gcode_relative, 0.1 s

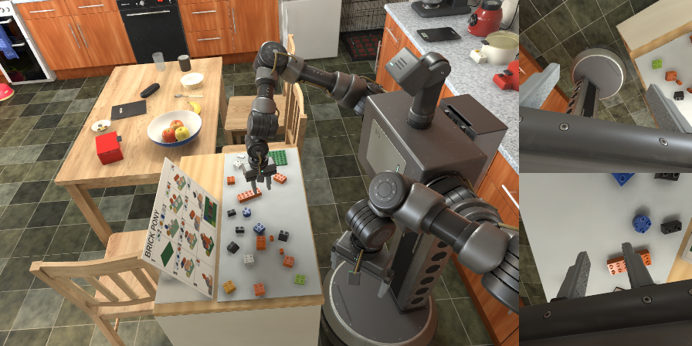R 498 -160 136, -1 0 -100, 99 12 -1, 42. L 351 340 302, 0 0 -100, 64 -77 0, 110. Base. Camera 600 730 1078, -8 -72 -69, -98 19 -8

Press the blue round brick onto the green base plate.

T1 G91 G1 X7.1 Y0.8 Z-5.9 A-0.2 B0.2 C-4.3 S42.0
T2 G91 G1 X-0.4 Y-0.1 Z-0.3
